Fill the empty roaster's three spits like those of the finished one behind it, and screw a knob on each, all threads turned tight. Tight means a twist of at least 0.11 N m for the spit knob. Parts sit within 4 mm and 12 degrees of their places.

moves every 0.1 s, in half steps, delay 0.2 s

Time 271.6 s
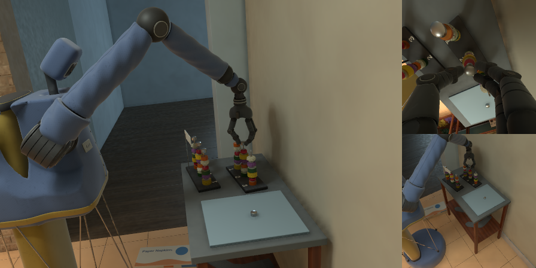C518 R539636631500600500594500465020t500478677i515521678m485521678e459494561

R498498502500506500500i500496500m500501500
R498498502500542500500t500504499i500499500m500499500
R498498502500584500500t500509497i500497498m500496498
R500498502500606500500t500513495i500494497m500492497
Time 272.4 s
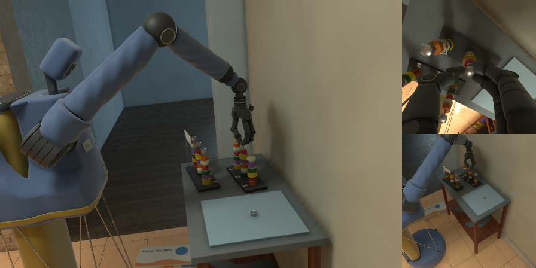C518 R539636631500600500553500416014t500481676i515516677m485517677e466500553

R500500500500608498500
R498500500500606498500
R498500500500602500500
R498500500500602500500
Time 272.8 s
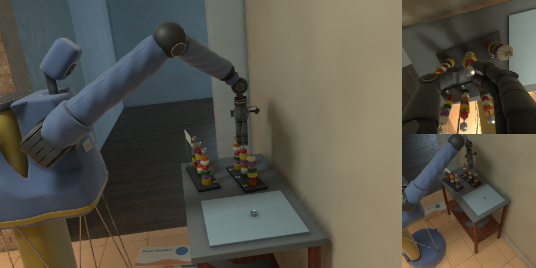C518 R540636631500600501473501404013t500481676i515516677m485517677e475509545

R498500500500602500500
R498500500500602500500
R496500500500600500500e520538495
R496500500498600500500
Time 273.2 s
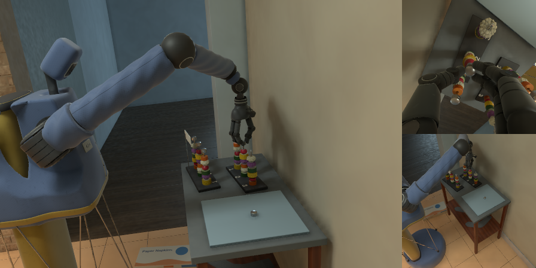C518 R540635631500600501412501452013t500481677i515516677m485517677e481518539

R496500500498600500500
R496500500500596498500
R496500500500596498500e517534493
R494500500500598500500
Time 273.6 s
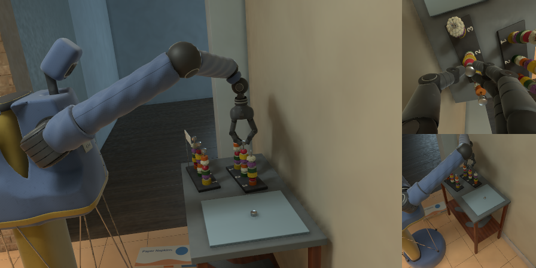C518 R540635630500600500404500528013t500481677i515516677m485517677e485526537

R494500502500598500500
R494500502500596500500e512532499
R494500502500594500500
R494500502500594500500
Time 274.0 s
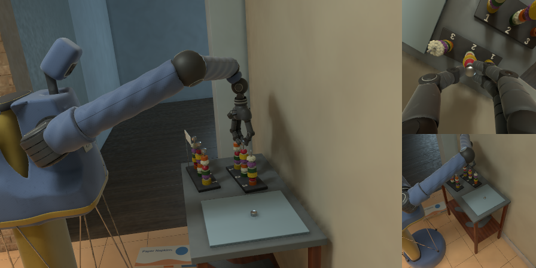C518 R540635630500600500449500586013t500481677i515516677m485517678e488533534

R494500502500594498500
R496500504498592498500e506518506
R496500504500592500500e501504512
R496500504500594500500e499500508
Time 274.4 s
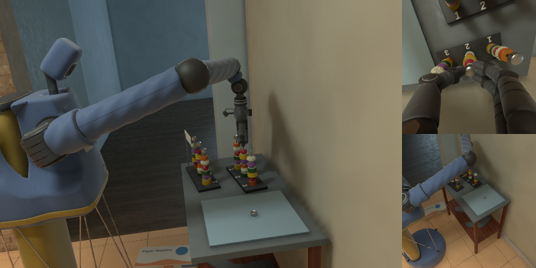C518 R540635630500600501520499598013t500482676i515517677m485518678e491539532

R496500504500592500500e501506508
R496500504500594500500e502506506
R496500504500592498500e502506506
R498500502500562498500
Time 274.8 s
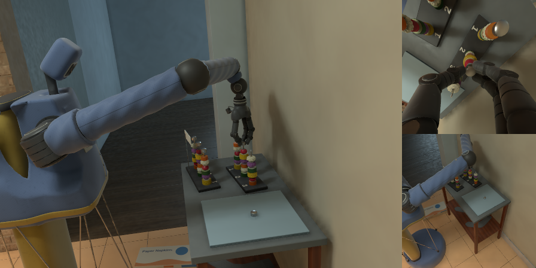C518 R539635630500600500579500561013t500482676i515517677m485518678e490539533

hold
hold
R498500502500502500500t500509497i500493498m500493498e497492510
R498500502500504500500t500504499i500497499m500497499e495486512
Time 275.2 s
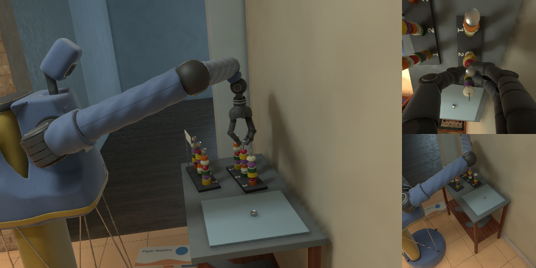C518 R539635630500600500598500519013t500482676i515517677m485518678e491540533

R498500500498500500500t500499500i500501500m500501500
R498502500498488500500t500498500i500502500m500502500
R498502500500454500500t500497500i500503500m500503500
R498500500500418500500t500496500i500504500m500504500e494482506
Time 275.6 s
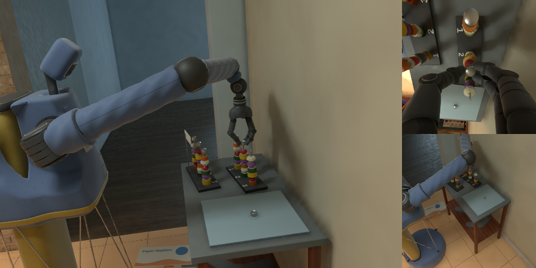C518 R539635630500600500598500518015t500481677i515518678m485518678e490537533

R498498500500404500500t500494499i500506500m500506500
R498496502500402502500t500496500i500505500m500504500
R498496502498402502500i500503500e487474515
R500498502498402500500i500501500
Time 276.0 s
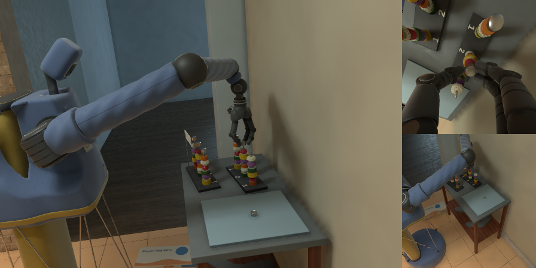C518 R539636630500600500576500564024t500476677i515523678m485523678e488533533

R500496502500402500500e487472513
R500496500500402500500
R500496500500402500500e485470517
R500498502500402500500
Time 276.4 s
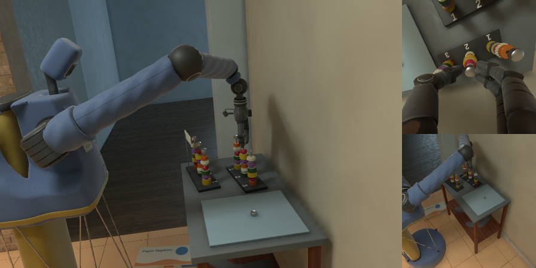C518 R540636630500600500511500599029t500474677i515525678m485525678e485526536

R500496504500402500500
R500496504500402500500e482472525
R500496504498400500500
R498496504498398500500
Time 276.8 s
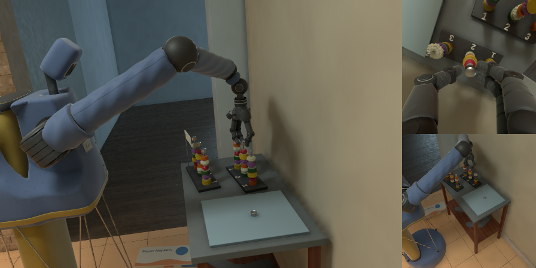C518 R540636630500600500440500580029t500474677i515525678m485525678e481519539

R498498504500398500500e478468527
R500498502500396500500
R498496504500394500500
R498496504500394500500
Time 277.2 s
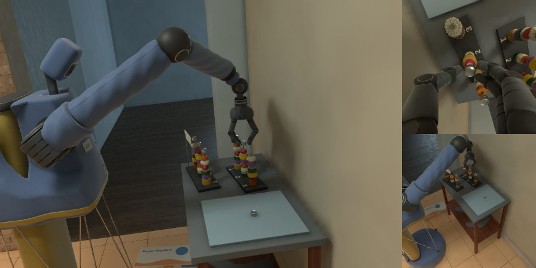C518 R540636630500600500401500514029t500474677i515525678m485525678e476511544

R498496504500394500500e473472536
R496496504500392500500
R494496504500392500500
R496496504500394500500
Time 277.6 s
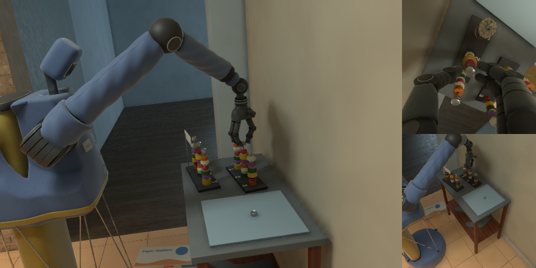C518 R540636631500600500423500437029t500474677i515525678m485525678e469503551

R498496502500394500500e469478544
R496498502498398500500e475484538
R494496502498404500500e491496517
R496498500500406500500e502504504
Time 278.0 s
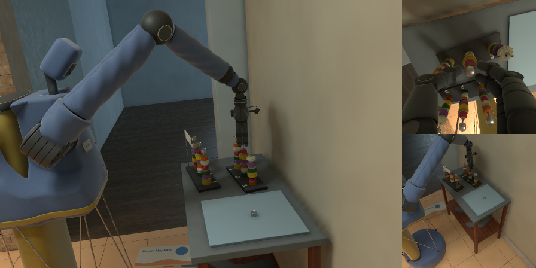C518 R540636631500600500495500400029t500474677i515525678m485525678e462496559

R498498500500406500500e506506500
R498498500500408500500t500506500i500496500m500495500e506506500
R496498500500408502500e506508500
R496496500498412500500t500506499i500496500e506508500
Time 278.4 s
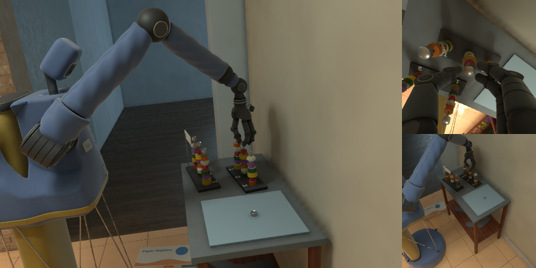C518 R539636631500600500564500423029t500474677i515525678m485525678e460495561

R496496502498444500500t500500499i500496500m500495500
R498498502500480500500i500496500
Rt500499500i500496500m500495500
R498498502500506500500i500496500m500501500
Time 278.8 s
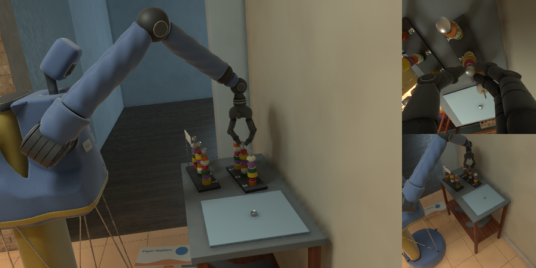C518 R539636631500600500596500472019t500479677i515521678m485520678e459494561

R498498502500542500500i500496500m500501500
R498498504500584500500i500499500
R498498502500604500500t500506498i500497498m500494498
R498500502500608500500t500512496i500492497m500489497
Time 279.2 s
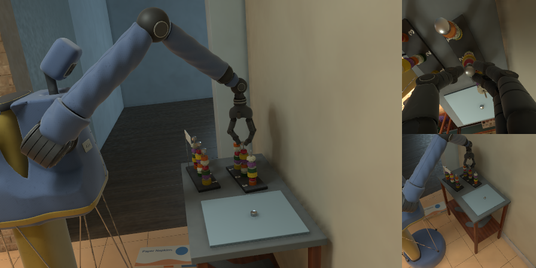C518 R539636631500600500592500461018t500477677i515517678m485519678e461495559

R498500502500608498500t500517493i500488495m500485494
R498498502500606498500m500487495
R498500502500606500500m500487495e544554467
R498498502500608500500
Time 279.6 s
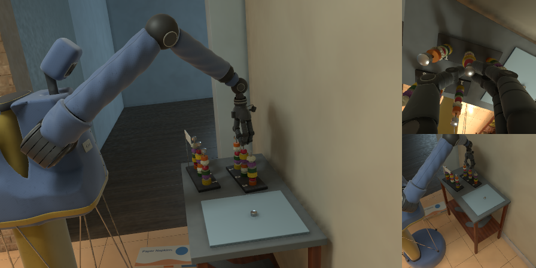C518 R540636631500600500534500406013t500480676i515515677m485516678e468502551

R498498502500606500500
R498500502500604500500
R498500502500602498500
R498498502500602498500
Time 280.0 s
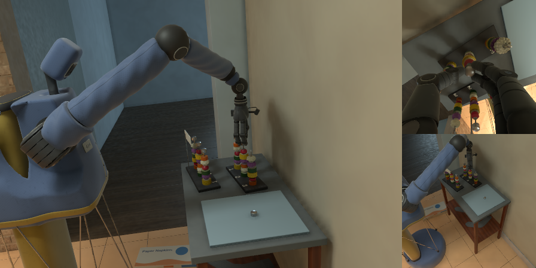C518 R540636631500600500454500411013t500480676i515514677m485516677e476511544

R498498500500602500500e523540492
R498500500500602500500
R498500500500600500500
R498500500500598500500
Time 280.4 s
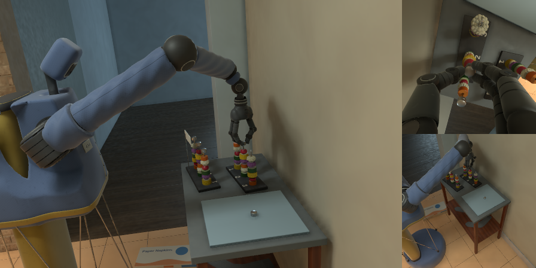C518 R540636631500600500404500470012t500480676i515514677m485516677e482520539

R498500500500598498500e516532497
R496500500500596498500
R496500500500596500500
R496500500500598500500
